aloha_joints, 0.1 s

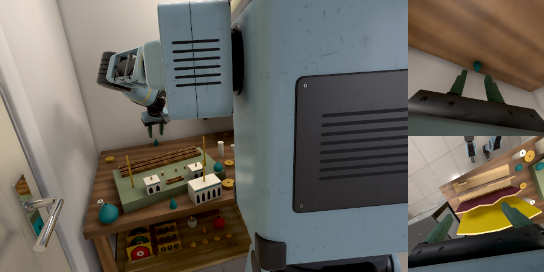R joints 100 38 -82 125 -86 96 -93, 341 -132 279, 0 0 -100, 0 100 0, 110. L joints 93 43 -113 62 -99 49 -128, 606 430 66, 31 14 -94, -40 91 0, 40. Torso joints 506. Base. Camera -451 261 513, 91 -5 -41, -7 -100 -5
[1.615, 0.754, -1.975, 1.089, -1.730, 0.847, -2.228, 0.37, 1.743, 0.667, -1.434, 2.180, -1.501, 1.684, -1.624, 1.00, 0.506, 0.000, 0.000, 0.000]

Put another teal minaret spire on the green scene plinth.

[1.586, 0.717, -1.952, 0.989, -1.678, 0.835, -2.335, 0.37, 1.743, 0.668, -1.434, 2.181, -1.500, 1.683, -1.624, 1.00, 0.506, 0.000, 0.000, 0.000]
